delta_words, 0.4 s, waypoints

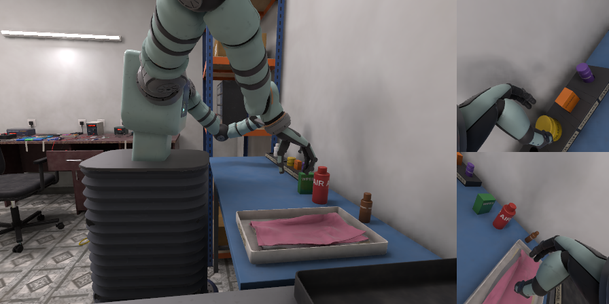R 170 157 588, 0 100 0, 100 0 8, 49, tips 12 9 104, 18 70 105, 4 70 105. L 312 205 1114, 0 100 1, -100 0 3, 56, tips 13 -5 105, 18 -73 105, 4 -73 106. Base. Camera 308, 0 19 98, 100 -1 0

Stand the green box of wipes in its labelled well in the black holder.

R right 0 tipaway 0 close 1t500500500i500500500m500500500 L left 11 up 11 near 43 cw 13 close 5t500497500i500502500m500501500 B500500501
